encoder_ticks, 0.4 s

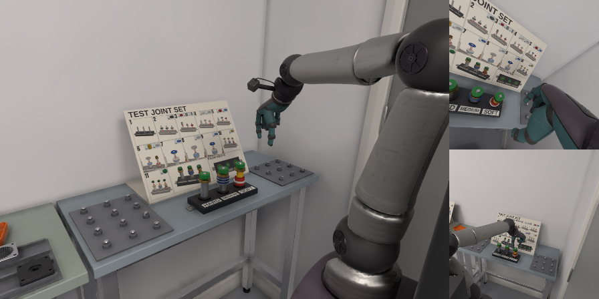R joints 44 -10 14 106 2 47 1, 417 -181 186, 0 0 -100, 85 -53 0, 40, tips 15 9 125, 15 84 125, 6 43 74, -10 40 66, -22 39 59. Torso joints 487. Base. Camera -28 547 428, 61 -73 -32, -76 -64 3
2550,1929,2204,3258,2067,2582,2062,40,15,9,125,15,84,125,6,43,74,-10,40,66,-22,39,59,487,0,0,2048

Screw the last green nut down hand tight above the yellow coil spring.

done
